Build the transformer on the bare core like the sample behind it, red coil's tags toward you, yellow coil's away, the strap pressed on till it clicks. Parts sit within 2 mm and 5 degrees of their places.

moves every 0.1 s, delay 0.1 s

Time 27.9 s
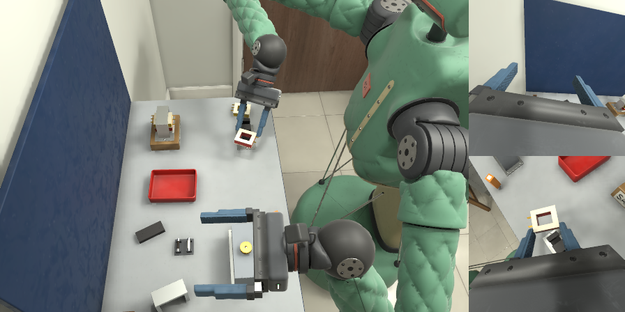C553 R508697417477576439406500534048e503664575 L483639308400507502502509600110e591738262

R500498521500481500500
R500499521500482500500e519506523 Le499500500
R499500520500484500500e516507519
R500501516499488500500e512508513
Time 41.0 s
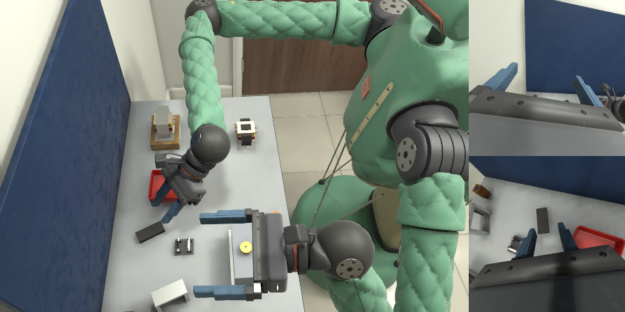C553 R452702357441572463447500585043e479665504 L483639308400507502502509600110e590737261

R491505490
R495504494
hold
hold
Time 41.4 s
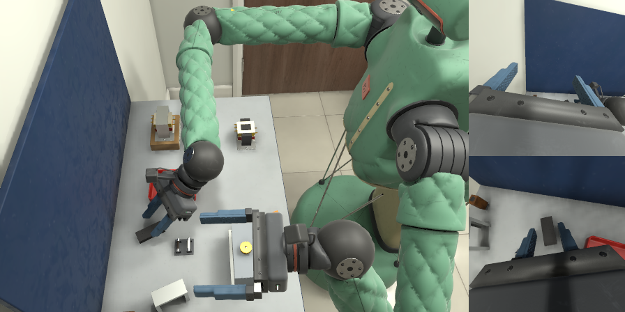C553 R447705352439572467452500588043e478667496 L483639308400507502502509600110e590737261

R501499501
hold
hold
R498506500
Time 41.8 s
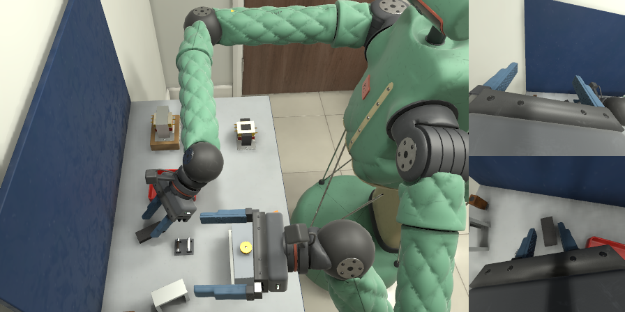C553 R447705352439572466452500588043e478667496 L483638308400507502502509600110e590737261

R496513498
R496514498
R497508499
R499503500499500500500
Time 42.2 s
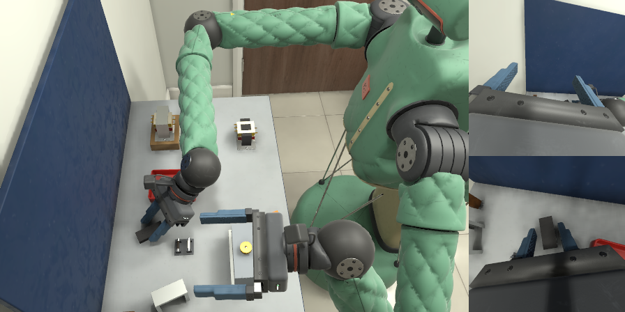C553 R446710351439572467452500588043e478670496 L483639308400507502502509600110e590737261

hold
hold
R501498501500500501472
hold
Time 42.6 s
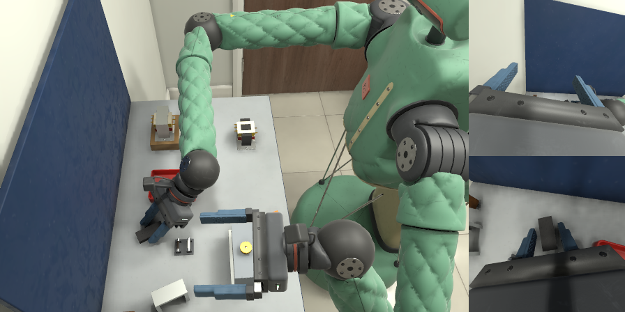C553 R445711351439571466452500588043e478671496 L483638308400507502502509600110e590737261

hold
hold
hold
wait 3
R502488502e500495496
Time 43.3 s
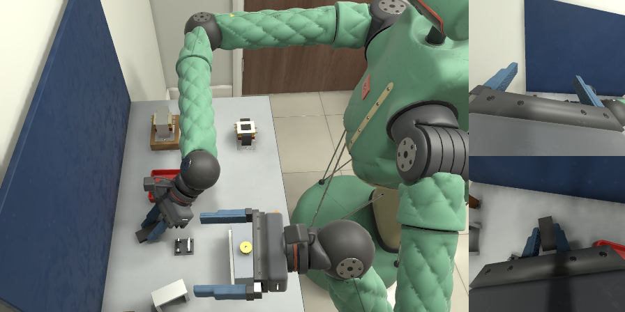C553 R445711351438571466452500588027e478671496 L483639308400507502502509600110e590737261

R505479504500499500500e499488502
R513476514500494500500
R521480526500489500500
R528484537500485500500
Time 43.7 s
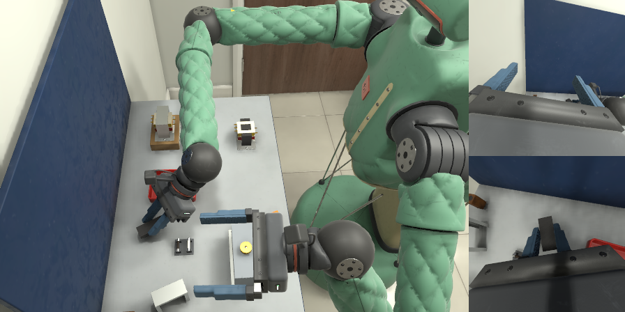C553 R448705353439571464449500586027e478667499 L483639308400507502502509600110e590737261

R533490542500482499500
R535493544500480499500e508502559
R535493544500480500500e511500557
R536494543500480500500e513501557
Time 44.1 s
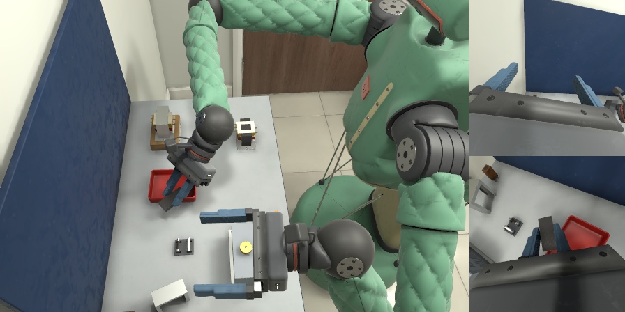C553 R461701369451571450429500570027e481666522 L483638308400507502502509600110e590737261

R538494545500480500500e517501558 Le502503503
R537494545500480499500e519499556 Le501501500
R537495546500480499500e522500556 Le500501498
R536493545500480500500e524499553 Le500500498
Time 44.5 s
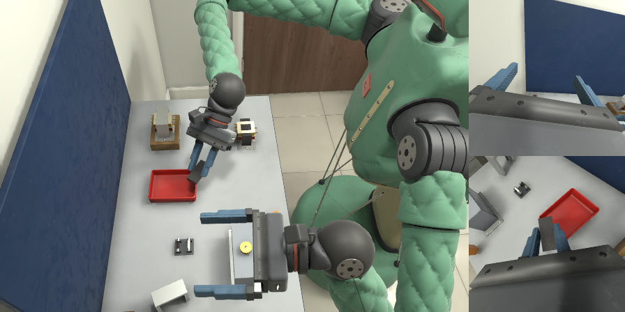C553 R476699388467571438412500547027e488665547 L483639308400507502503509600110e591738262

R536493545500480500500e526499551 Le499500500
R537493545500480499500e528501550 Le499502501
R535494543500481499500e529503545 Le499501501
R531495539500483500500e526506538 Le500500500
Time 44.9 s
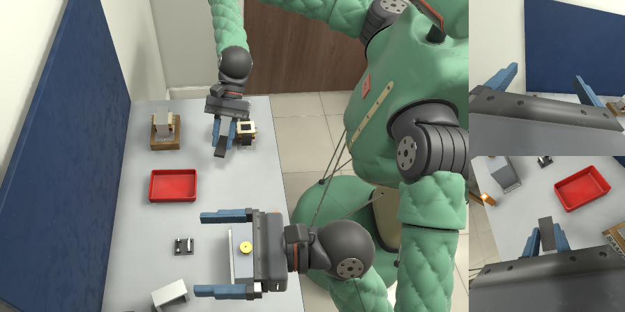C553 R492696406486571431402500520027e500664570 L483638308400507502502509600110e591738261

R527497534500485500500e524508533
R523500529500488500500e521508525
R518502523500492500500e516508520
R512504515e511509514
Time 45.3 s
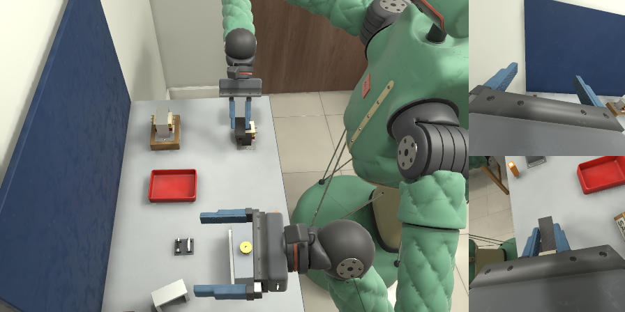C553 R503695421500571430400500499027e511666584 L483638308400507502502509600110e591738262

R507505509500498499500e506506507
R504503505e502503503
Re501503501
hold
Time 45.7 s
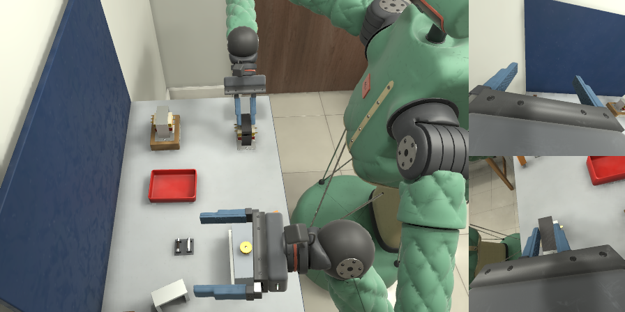C553 R507698425504571430400501495027e514667589 L483639308400507502502509600110e591738261

hold
hold
hold
R501500500
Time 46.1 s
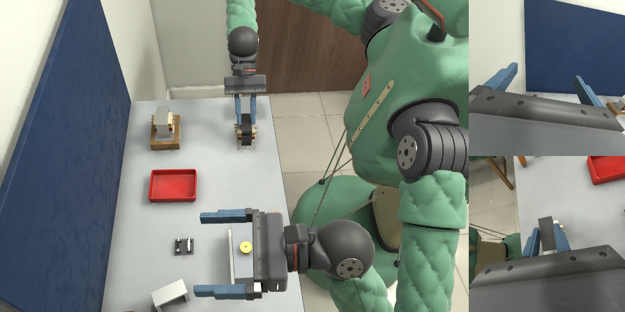C553 R507698425504571430400500495027e514668589 L483639308400507502502509600110e591738262

R501502500
R501503500499500501500
hold
R501501501
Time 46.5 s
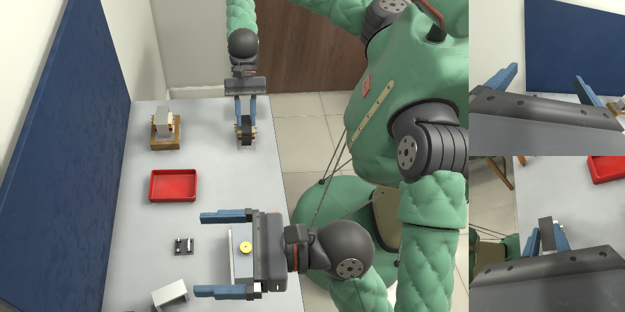C553 R507699425503571430400500495027e514668588 L483639308400507502502509600110e591738262

R501501501
R501501501
hold
hold
R501498501
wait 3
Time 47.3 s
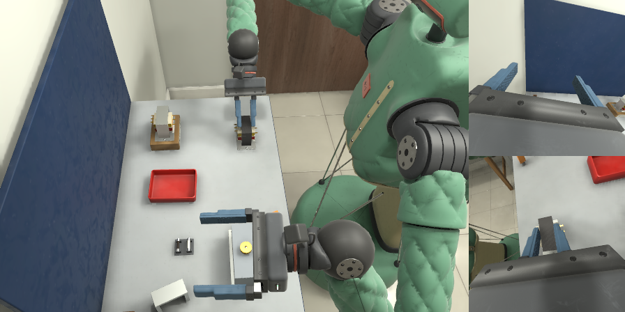C553 R507700425503571430400500495027e515669589 L483639308400507502502509600110e591738262

R501499501500500500515
R501499501500500500513
hold
hold
R501496500 L502499498500501498500
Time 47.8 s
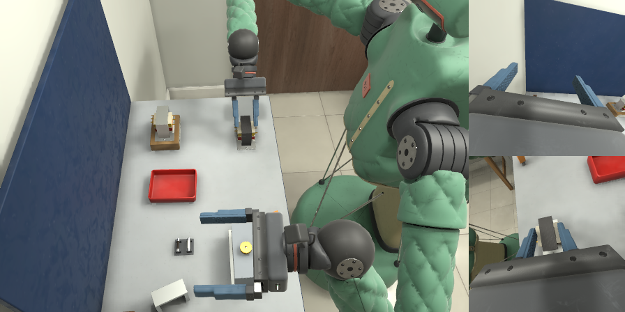C553 R507700425503571430400500495040e515669589 L483638308400507502502509600110e591738262

R500488499 L502499490500504494500
R497482493500502500500 L502500483501507490500
R492484478500506500500 L503501479501509486500
R487490463500510500500 L503501478500509484500
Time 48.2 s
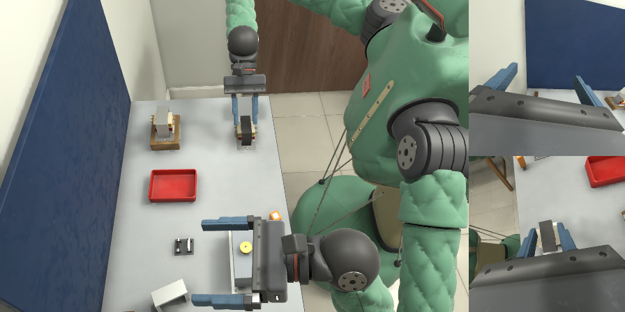C553 R506696424503571430400500496040e513667587 L483639303401516507508508599110e593735260

R484494453500514500500e465486453 L503500477499510483500
R482497449500516500500 L504500477499510483500
R482497447499517500500 L505500477498510483500
R482496446499518501504 L505498477497510483500
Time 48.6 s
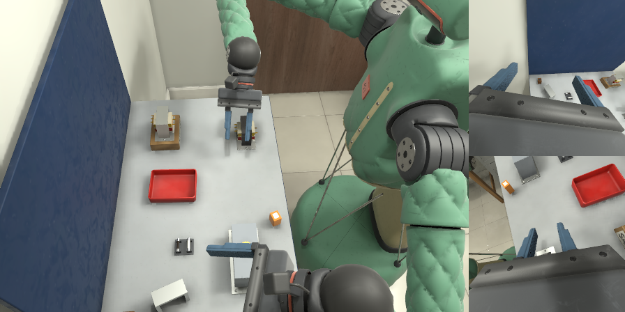C553 R499693405490571431401500514040e499661569 L484640293410539521524504597110e595724253

R482497447500518501500e469495434 L505498477496510484500
R482497448500517501500e474494433 L506498478496509485500
R482497448499517501500e478499434 L506498480496508486500
R482498447499518501500e481501432 L504497483497506488500
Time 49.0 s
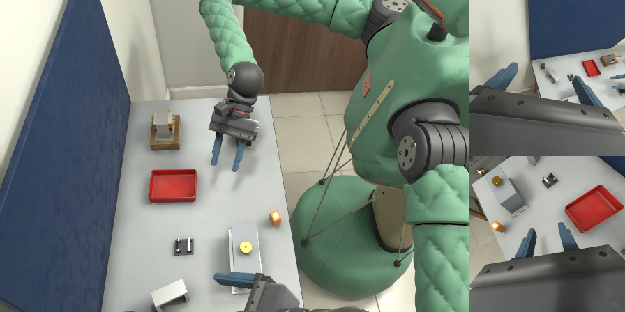C553 R491692382473571435408500538044e486658542 L486640283426559530539502592110e596709248

R481495448499518501500e485498432 L502492486497504493500
R482497448500517501500e489496430 L503492491498502497500
R482498449500517501500e493498431
R482497448500518501505e497497428 L502497500
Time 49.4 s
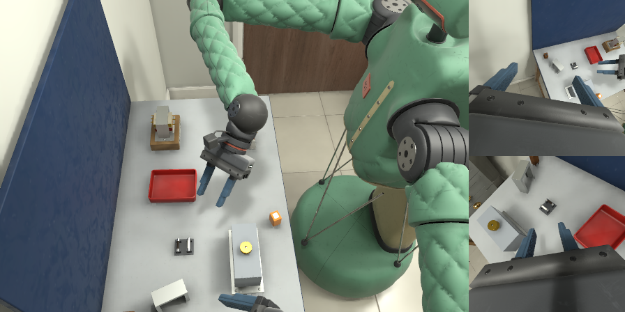C553 R482692359458571443420500560044e480657513 L486639276436569533545500589110e597700245

R482496449499517500500e501497429
R483497451499517501503e504499432
R483497452500517501500e508497431
R485498455500515501500
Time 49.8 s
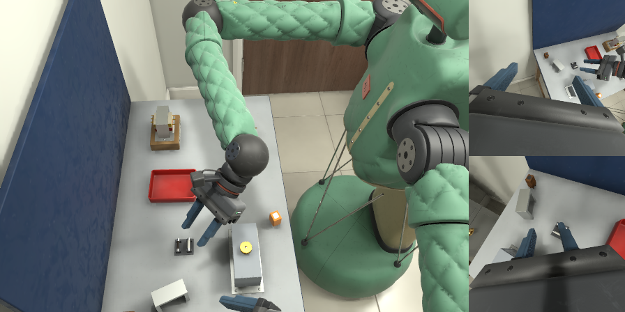C553 R474691336445571456438500578044e479654485 L487639276436569533545500589110e597699244

R486498459500514501500
R488498466499511501500
R490500474499508501500
R491502480500505500500
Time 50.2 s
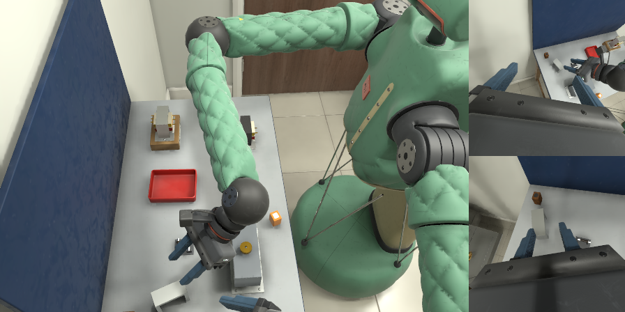C553 R468692318437570468454500589047e484653462 L487639276436569533545500589110e597699244

R494504487500503500500
R496504493
hold
hold
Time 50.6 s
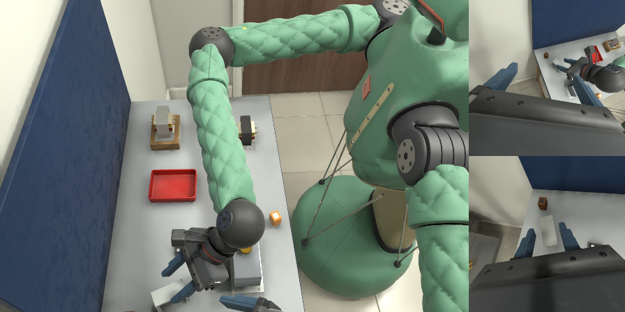C553 R464694312435570471459500591047e486655454 L487639276436569533545500589110e597699244

hold
L501498501
R501499500
L501497502
hold
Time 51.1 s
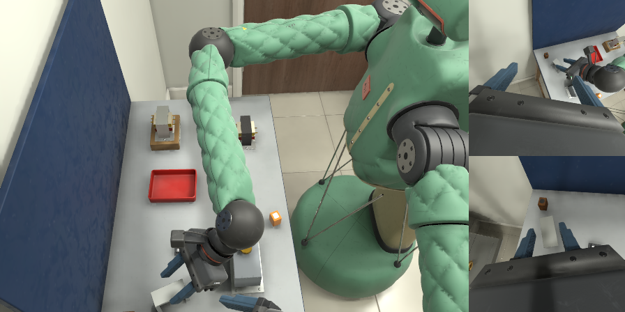C553 R464694312435570471459500591047e486655453 L487639276435569533545500589110e597699244

hold
hold
R498506500
R495513499
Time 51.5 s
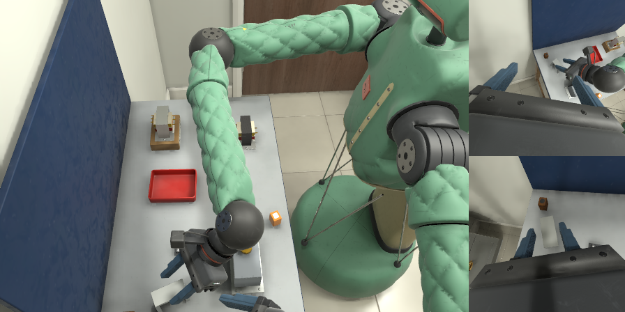C553 R464694311435570471459500591047e486655453 L487638276435569533545500589110e597699244

R495514499 L501498501
R497508499
R499503500
hold
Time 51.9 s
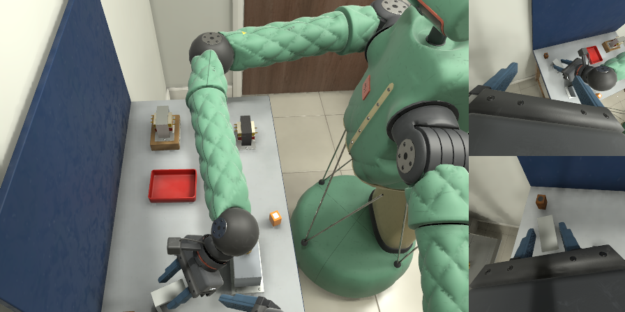C553 R462700311435570471459500591047e486658453 L486638276436569533545500589110e597699244

hold
R501498501500500500472
hold
R501497501
hold
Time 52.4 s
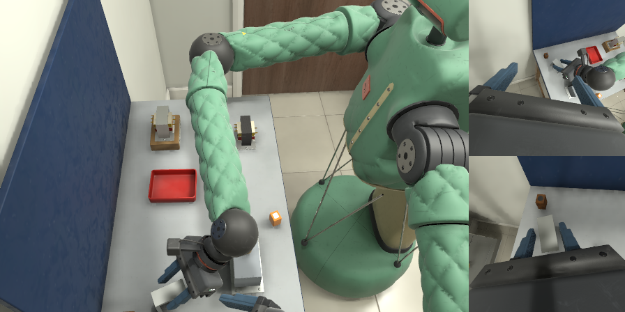C553 R462700311435570471459500591037e486658453 L487638276435569533545500589110e597699244

hold
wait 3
R502489502
R503481505499499500500
R506477515499496500500
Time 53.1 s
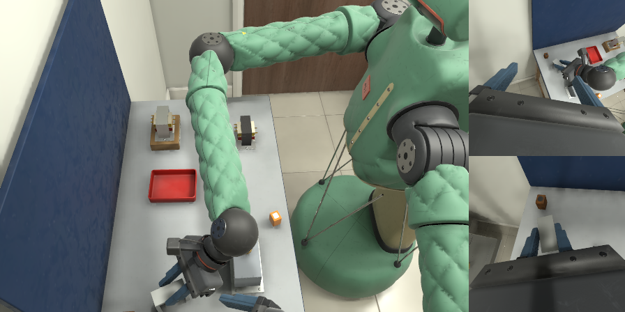C553 R462699311435570471459500591031e486657453 L487638276435569533545500589110e597699244

R510480527500493501500
R514485539500489500500
R517490546500486500500e488498551
R518493549500485500500
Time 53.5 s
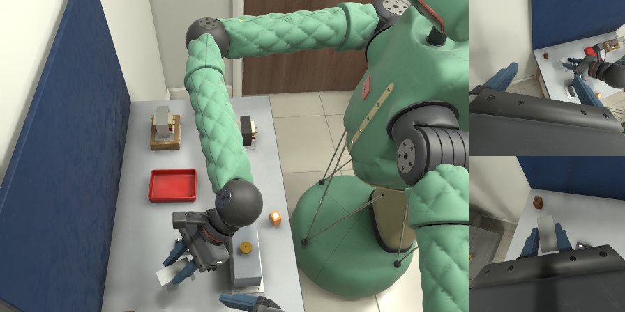C553 R466691321438570464450500587031e482654466 L487638276435569533545500589110e597699244

R519494549500484500500
R520495550501484499500
R520494550501484499500
R520494549500484499500e500506559
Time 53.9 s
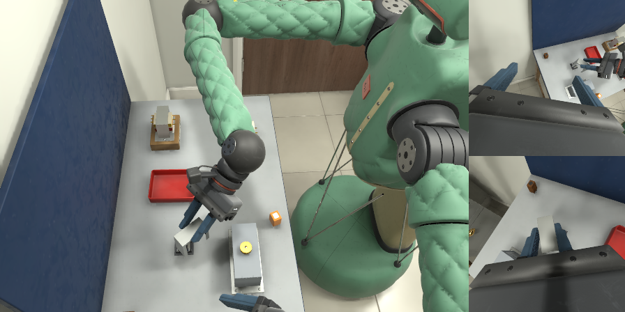C553 R474688342448570451432500573031e479654493 L487638276435569533545500589110e597699244

R520494551500484500500e503505561
R520494551500484500500e507504558
R520494550500485499500e509506559
R520494551500484499500e513504559
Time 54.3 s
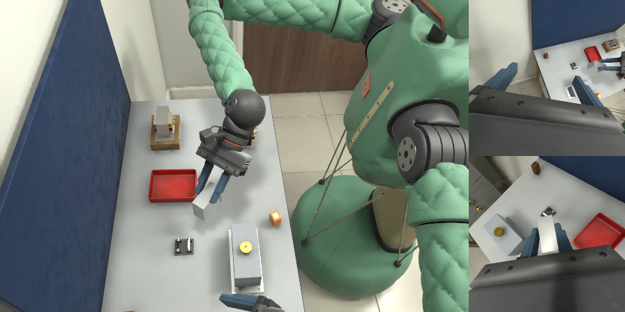C553 R482686363460570440417500555031e481655519 L487638276435569533545500589110e597699244

R520493550500484500500
R520494550500484500500
R520493551500484500500
R520494552501484499500e523507555
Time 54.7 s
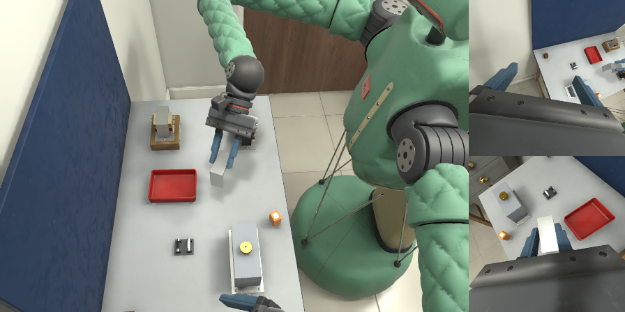C553 R491684384475570433406500535031e488657545 L487638276435569533545500589110e597699244

R520494551501484499500e526505554
R520495549500485500500e527509549
R519496547500486500500e528512547
R516495540500487500500
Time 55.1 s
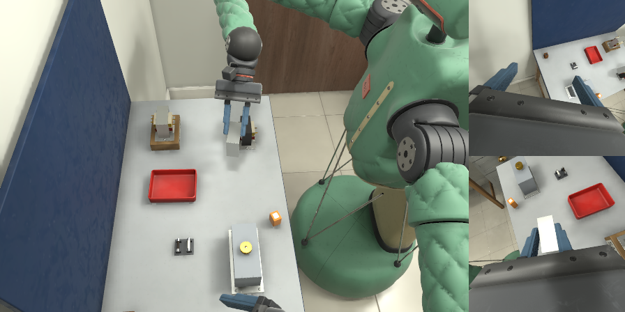C553 R499682406490570429401500513031e500659569 L487639276435569533545500589110e597700245

R514499536500489499500 L501500500500500499500
R511498529500492499500
R509502524500495500500
R507504517500497500500
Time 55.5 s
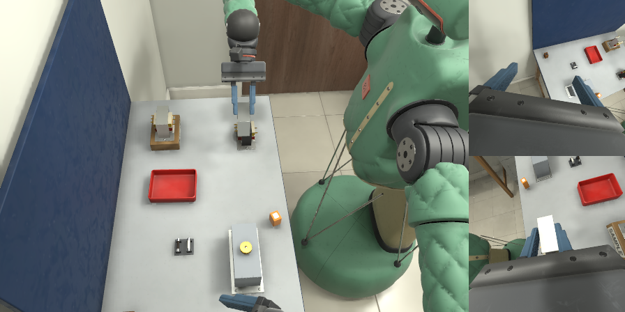C553 R505681420502570429400500498031e510663584 L487638276436570533545500589110e597699244

R504505510
hold
R501500502
R501499501
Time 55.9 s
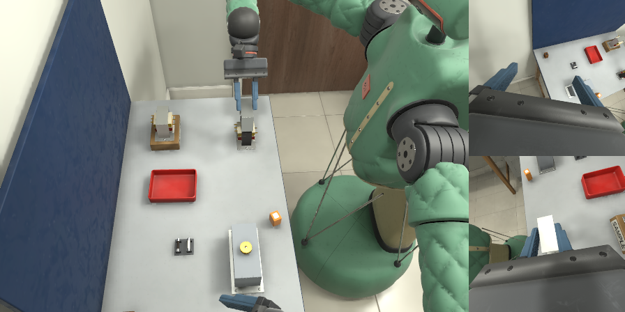C553 R507684425504570429400500495031e514666588 L487638276436570533545500589110e597699244

hold
R501499501
R501501500
R501503500
R501504500
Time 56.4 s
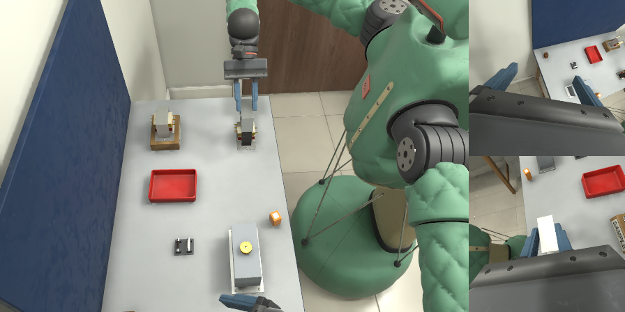C553 R507684425504570429400500495031e514666588 L487638276436570533545500589110e597699244

R501504501e498500498
R501504501
R501504501500500501500
R501505501
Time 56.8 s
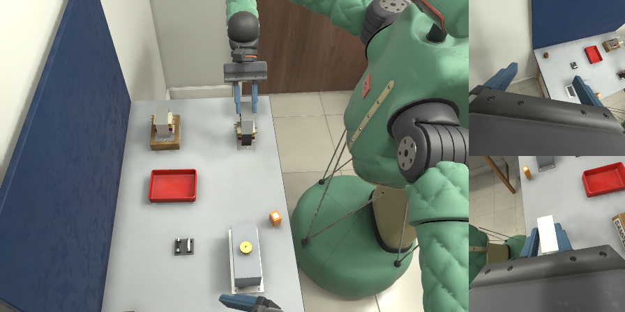C553 R507687425504570429400500495031e514666588 L487638276436570532545500589110e597699244

R501503501
R501504501
R501504501
R501504501
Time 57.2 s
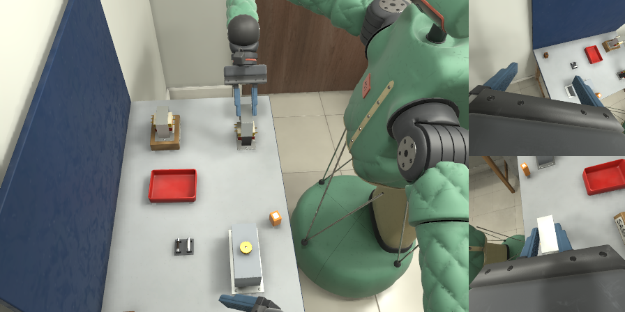C553 R507689425503570429400500495031e514668588 L487638276436570533545500589110e597699244

R501504501
R501504501
R501504501
R501504501
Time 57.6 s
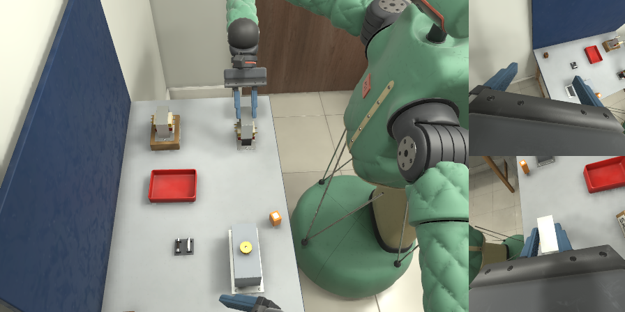C553 R507691425503570429400500495031e514669588 L487638276436570533545500589110e597699244

R501504501
R501504501
R501504501
R501504501
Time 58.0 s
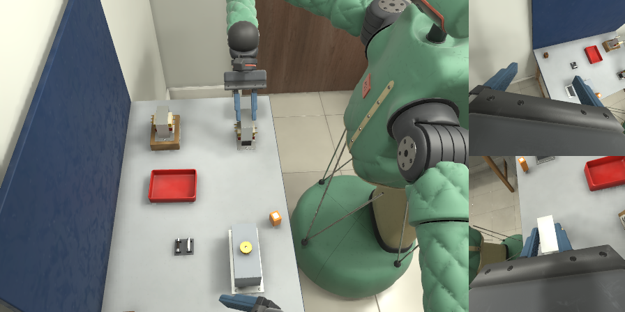C553 R507694425503570429400500495031e514671589 L487638276436570533545500589110e597699244

R501504501
R501504501
R501504501
R501504501
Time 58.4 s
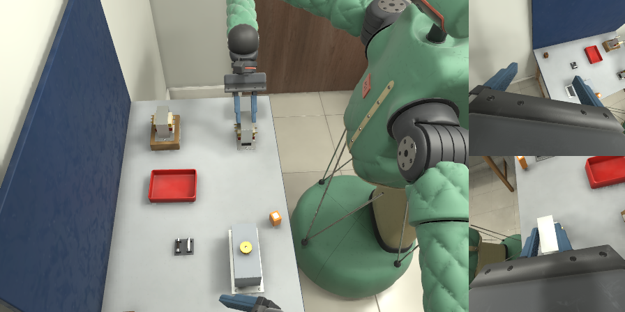C553 R507696425503570429400500495031e515672589 L487638276436570533545500589110e597699244

R501504501
R501504501
R501504501
R501503501
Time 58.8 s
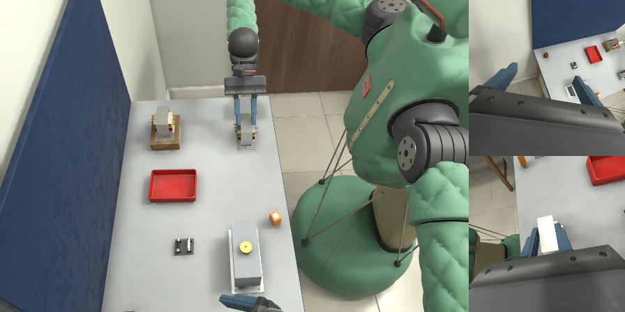C553 R507698425503570429400499495031e515674589 L487638276436570533545500589110e597699244

R501503501
R501502500
R501503500
L501498502
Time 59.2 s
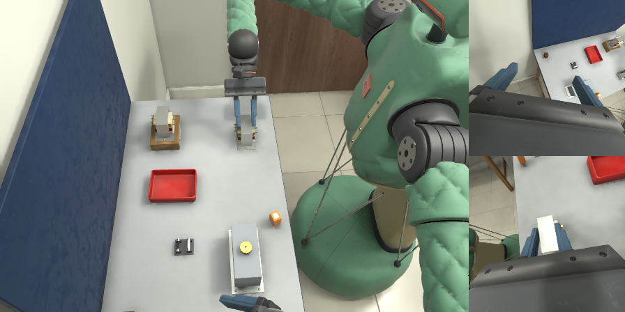C553 R507699425503570429400500495031e515675589 L487638276436570533545500589110e597699244

R501503500
hold
hold
R501499501
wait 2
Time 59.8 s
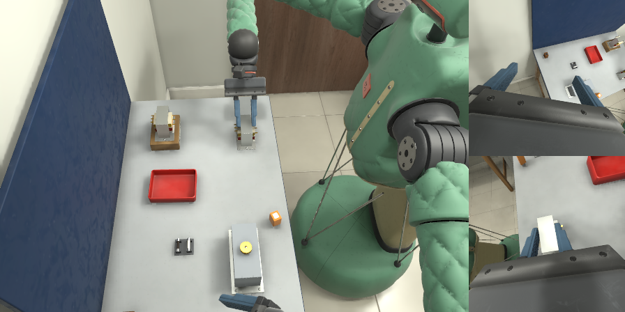C553 R507699425503570429400500495031e515675589 L486638276436570533545500589110e597699244

hold
hold
hold
hold
R501498501
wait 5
R501498501500500500514
hold
hold
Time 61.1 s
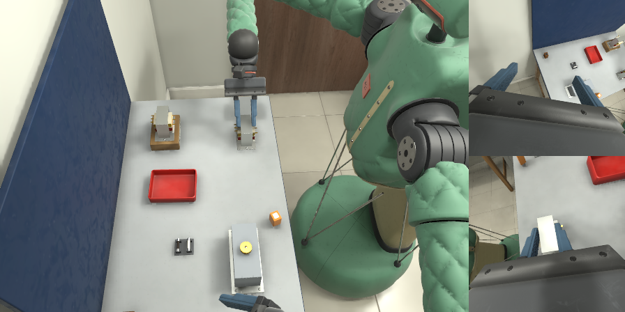C553 R507699425503570429400500495031e515675589 L487638276436570533545500589110e597699244

hold
hold
hold
R501493503
